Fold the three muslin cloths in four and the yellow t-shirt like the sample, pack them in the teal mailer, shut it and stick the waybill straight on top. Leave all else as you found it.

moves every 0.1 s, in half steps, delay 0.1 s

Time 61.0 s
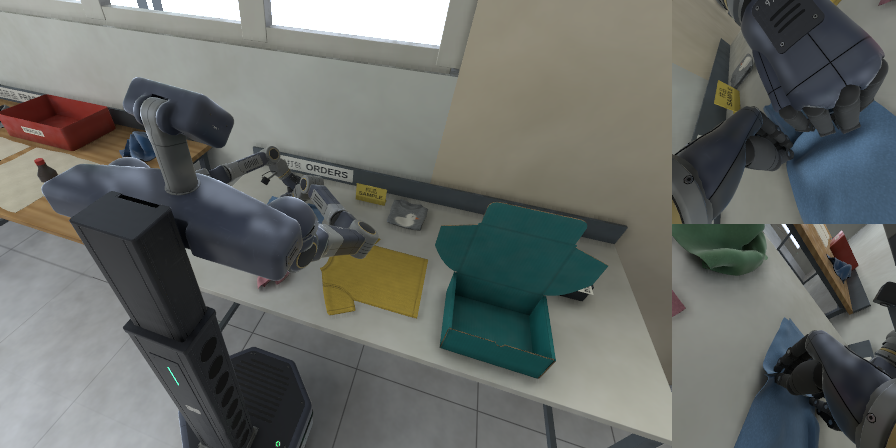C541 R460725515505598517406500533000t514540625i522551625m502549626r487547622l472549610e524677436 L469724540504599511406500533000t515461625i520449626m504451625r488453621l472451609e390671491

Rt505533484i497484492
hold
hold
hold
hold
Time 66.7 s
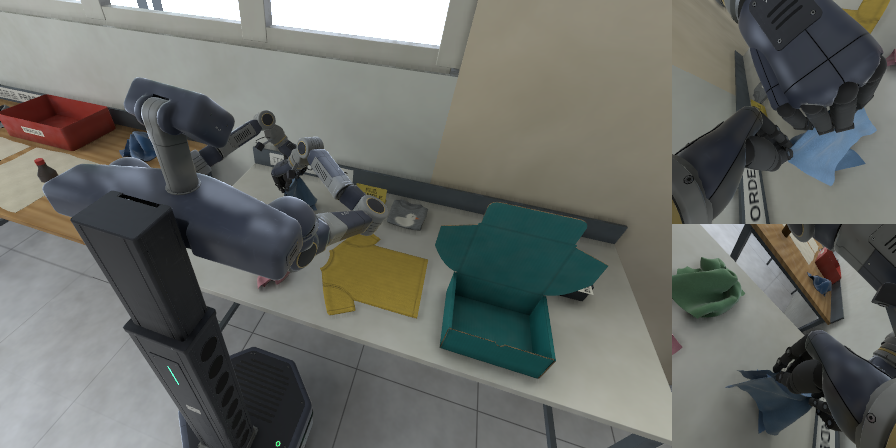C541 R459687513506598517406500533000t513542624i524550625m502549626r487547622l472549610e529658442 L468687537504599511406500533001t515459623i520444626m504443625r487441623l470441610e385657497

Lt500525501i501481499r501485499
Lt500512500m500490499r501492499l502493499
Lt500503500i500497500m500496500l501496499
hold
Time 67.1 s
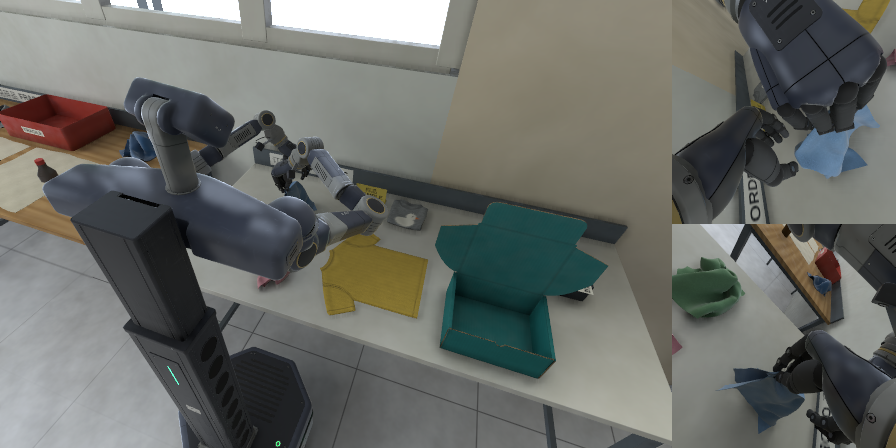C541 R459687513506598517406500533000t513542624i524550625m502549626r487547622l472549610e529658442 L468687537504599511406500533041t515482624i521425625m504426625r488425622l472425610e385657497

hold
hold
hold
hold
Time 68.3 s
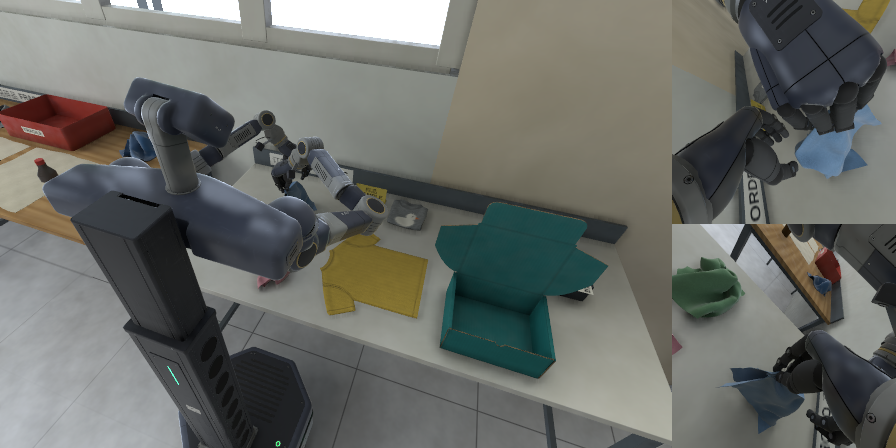C541 R459687513506598517406500533000t513542624i524550625m502549626r487547622l472549610e529658442 L468687537504599511406500533040t515481624i521426625m504425626r488425622l472423609e385657497

L473478500498492500500
L466472501498492500500
R499498496 L457476499496488501500
L451484499494484501500e459500499
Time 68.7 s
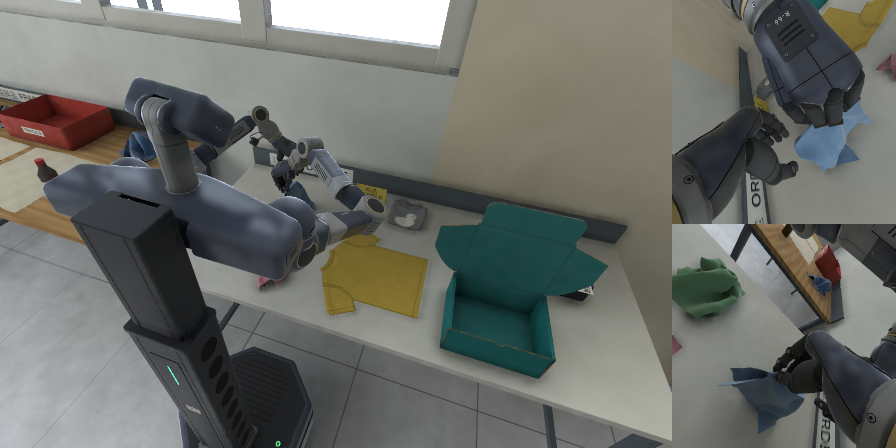C541 R459687512506598517406500533000t513542624i524550625m502549626r487547622l472549610e529658442 L460682538503600509403500526040t515481624i521426625m504425626r488425622l472423609e379657497

L448492497496480501500e452506496
L448496495496478499500e451514492
L447500493496476499500
L447500493496474501500
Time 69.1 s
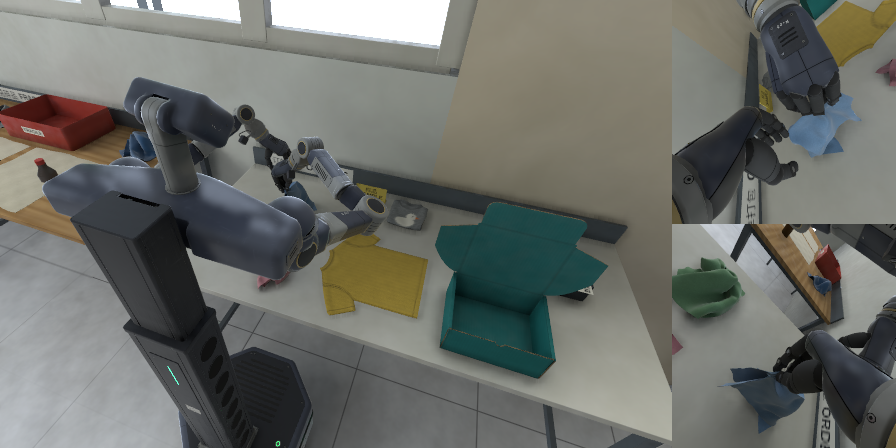C541 R459687512506598517406500533000t513542624i524550625m502549626r487547622l472549610e529658441 L449681538502600506400501510040t515481624i521426625m504425626r488425622l472423609e367660495

L447502491496476501500
L444502490496476501500
L444504488496476501500
L444506486496476501500
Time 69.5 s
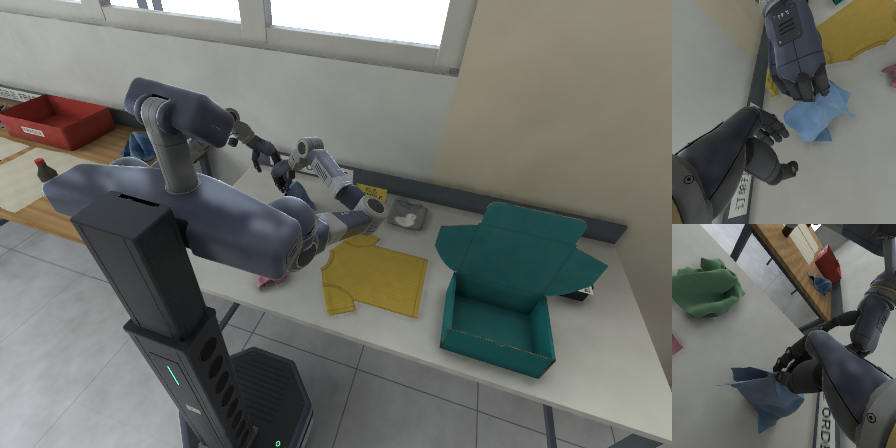C541 R459687512506598516406500533000t513542624i524550625m502549626r487547622l472549610e529658441 L436682536500600504400501491040t515481624i521426625m504425626r488425622l472423609e357665490

L443508484496476499500e451518472
L443510482496476501500
L447510483496478501500
L453510484498480500500
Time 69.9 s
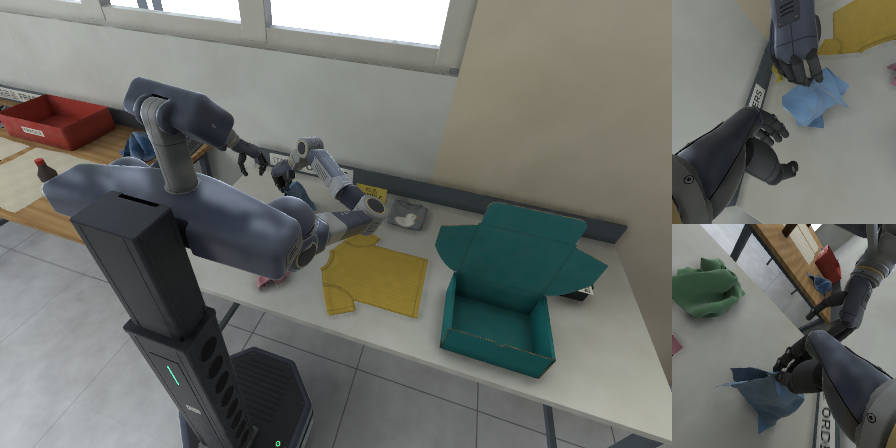C541 R459687512506598517406500533000t513542624i524550625m502549626r487547622l472549610e529658441 L425684533500600501403500475040t515481624i521426625m504425626r488425622l472423609e348668485

L464508487498486500500
L477506491498490500500
L489504494
hold
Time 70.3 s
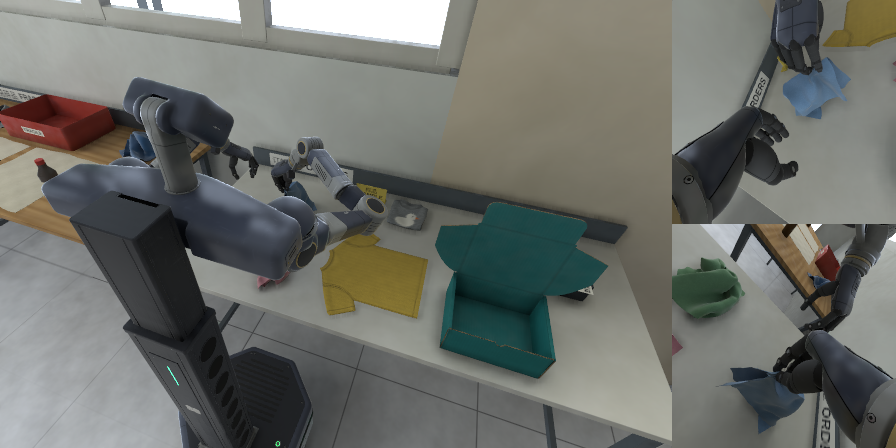C541 R459687512506598516406500533000t513542624i524550625m502549626r487547622l472549610e529658441 L418686531500600500406500465040t515481624i521426625m504425626r488425622l472423609e343672480

hold
hold
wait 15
R502508498
R502518500
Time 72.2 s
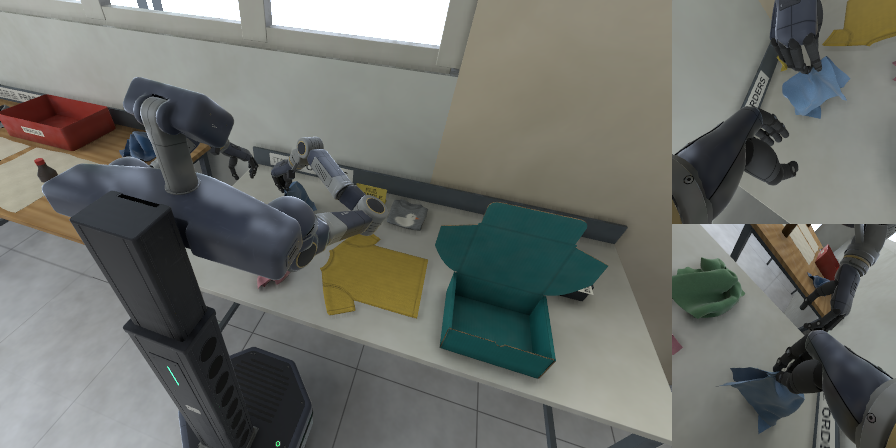C541 R459687512506598516406500533000t513542624i524550625m502549626r487547622l472549610e529658441 L418686531500600500406500465040t515481624i521426625m504425626r488425622l472423609e342672480

R503530503
R505538505
R506540507
R508538510e496512499
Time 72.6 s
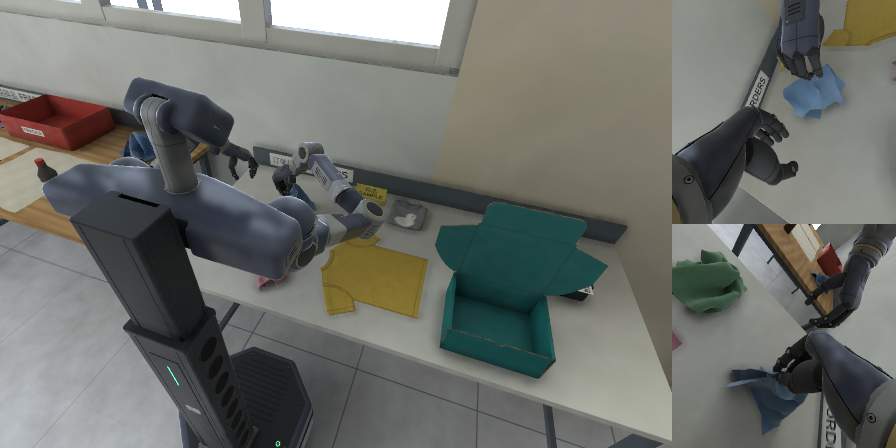C541 R460695514506598516406500533000t513542624i524550625m502549626r487547622l472549610e528663440 L418686531500600500406500465040t515481624i521426625m504425626r488425622l472423609e342672480

R509536514
R512534518
R511532522
R512528526
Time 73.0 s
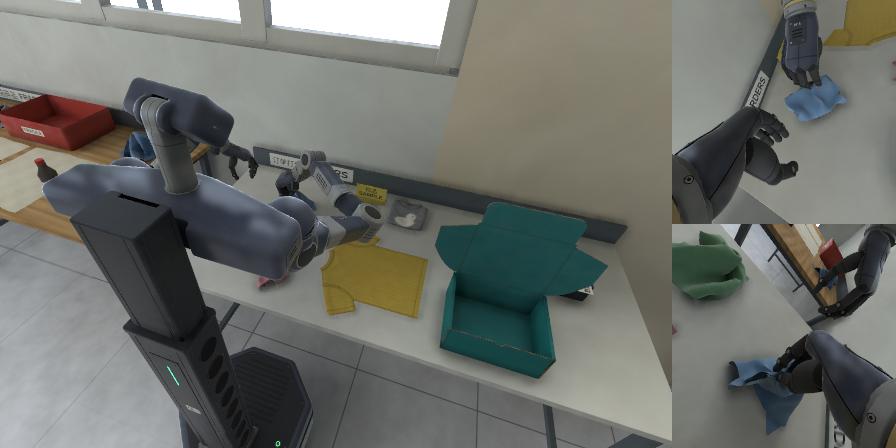C541 R462702517506598516406500533000t513542624i524550625m502549626r487547622l472549610e527665440 L418686531500600500406500465040t515481624i521426625m504425626r488425622l472423609e342672480

R511520522
R509514514
R505506505
hold
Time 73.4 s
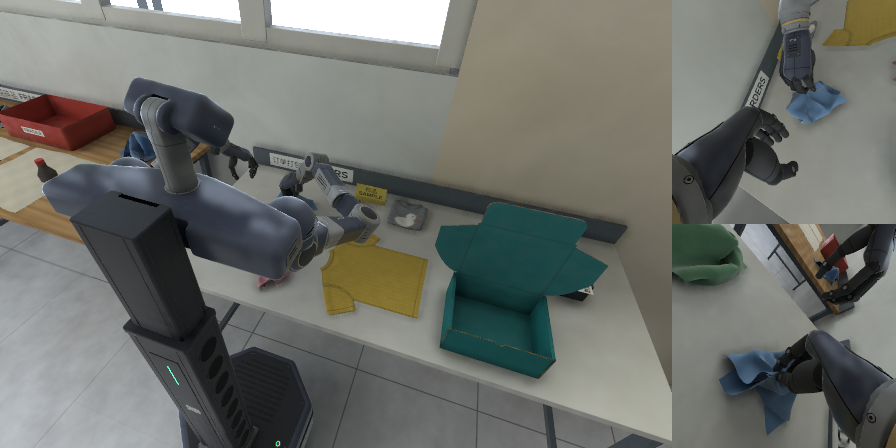C541 R464707522506598516406500533000t513542624i524550625m502549626r487547622l472549610e524667442 L418686531500600500406500465040t515481624i521426625m504425626r488425622l472423609e342672480

R500498498
hold
hold
hold
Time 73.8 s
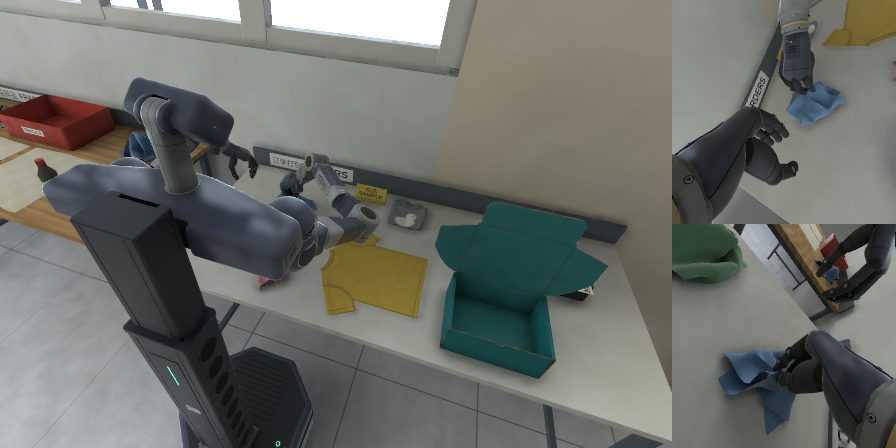C541 R464707522506598517406500533000t513542624i524550625m502549626r487547622l472549610e524667442 L418686531500600500406500465040t515481624i521426625m504425626r488425622l472423609e342672480

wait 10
R501504504
R503510512
R503518522
R504524530
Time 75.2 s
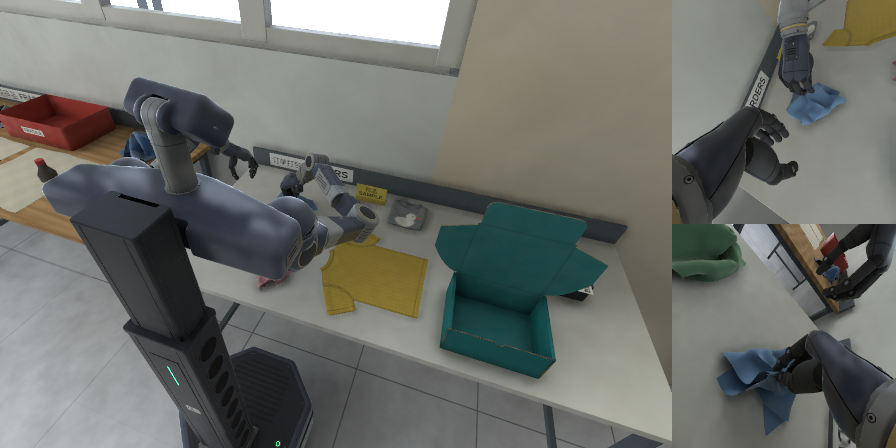C541 R464708524506598516406500533000t513542624i524550625m502549626r487547622l472549610e523667443 L418686531500600500406500465040t515481624i521426625m504425626r488425622l472423609e342672480

R505526534
R505524532
R505518523
R503512516
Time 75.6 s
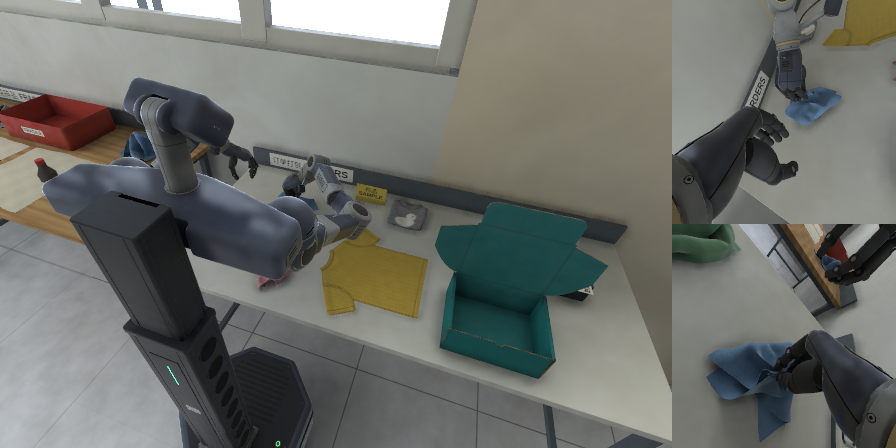C541 R465714531506599516406500533000t513542624i524550625m502549626r487547622l472549610e518667446 L418686531500600500406500465040t515481624i521426625m504425626r488425622l472423609e342672480

R502506508
hold
hold
hold
Rt505527487i496488494m503492495r500502500l500502500
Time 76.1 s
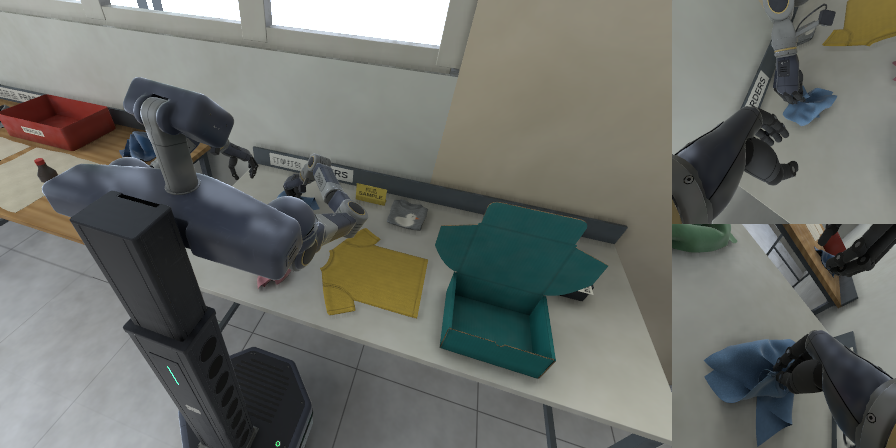C541 R466716534506598517406500533000t513542624i524550625m502549626r487547622l472549610e516667448 L418686531500600500406500465040t515481624i521426625m504425626r488425622l472423609e342672480

Rt503509495i497499498m502503498r500507500l499509501
Rt502487500i498518502m502519501r499519502l499520501
Rt502479500i499521501m501517499r500518500l500522500
Rt502476501i498519500m501514499l501513499
Rt500487501i499509499m501509499r501507498l502506499
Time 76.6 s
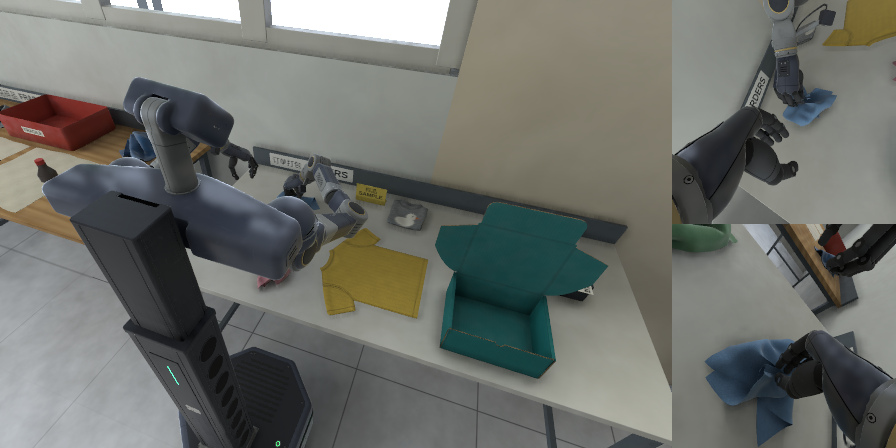C541 R466716534506598517406500533022t515530624i522567626m504566626r487564622l471569610e516667448 L418686531500600500406500465040t515481624i521426625m504425626r488425622l472423609e342672480

Ri499502499m500505499r500506500l501503499
Rt500501500i500499500m500503500r500505500
hold
hold
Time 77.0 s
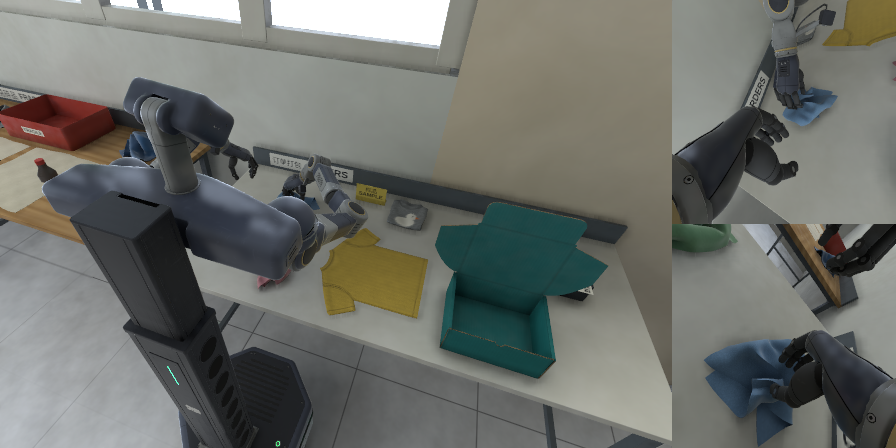C541 R466716534506598517406500533035t515522624i521572625m504572625r487571622l473573609e516667448 L418686531500600500406500465040t515481624i521426625m504425626r488425622l472423609e342672480

hold
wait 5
R501488496500502500500
R503478493498504500500e509486502
R506466490498506500500e515480501
